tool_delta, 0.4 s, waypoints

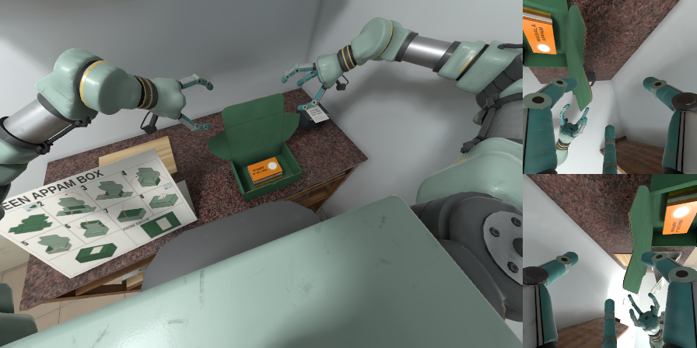R 117 362 543, -71 68 19, -38 -15 -91, 101, tips 0 -59 147, 51 29 147, -51 29 146. L -179 330 421, 37 67 64, -91 15 38, 105, tips 0 61 147, 52 -30 147, -52 -30 147. Base. Head -20 59. Camera 1480, 0 86 51, 100 0 0

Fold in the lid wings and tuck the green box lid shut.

R513510529498500499501i500500500m500500500 L531488550501500501483t500490499i487508499m514508499 B500500501
